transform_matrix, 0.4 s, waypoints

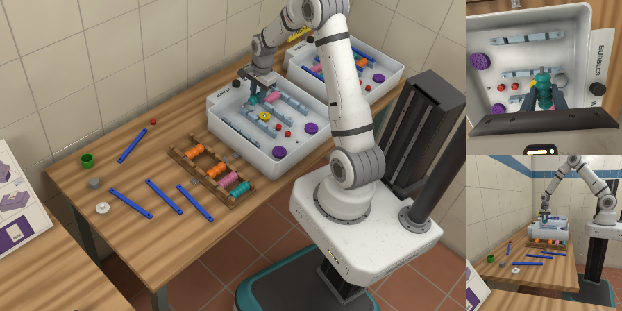R 6 -518 137, 0 0 -100, 23 -97 0, 30. Base. Camera 796 485 1255, -38 -54 -75, -85 51 7
matrix: 0.974 0.226 0.004 0.006 0.226 -0.974 -0.001 -0.518 0.004 0.002 -1.000 0.137; gripper: 0.030
base: 0.000 0.000 0.000

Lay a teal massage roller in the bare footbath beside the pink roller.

matrix: 0.972 0.233 -0.001 -0.088 0.233 -0.972 0.006 -0.514 0.001 -0.006 -1.000 0.116; gripper: 0.000
